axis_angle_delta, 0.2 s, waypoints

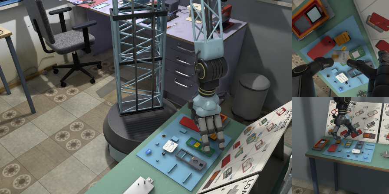R 757 43 70, -1 0 -100, 100 2 -1, 35, tips 0 -30 157, 30 114 165, 0 28 160, -30 119 162. Camera 1421 -355 798, -77 20 -61, 26 97 0

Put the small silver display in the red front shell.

position: -2.7 3.5 0.0; rotation: 0.00 0.00 1.00 9.0; gripper: 3.3; index: 0.0 0.0 -0.1; middle: 0.0 -0.1 -0.1; ring: 0.0 0.0 0.0
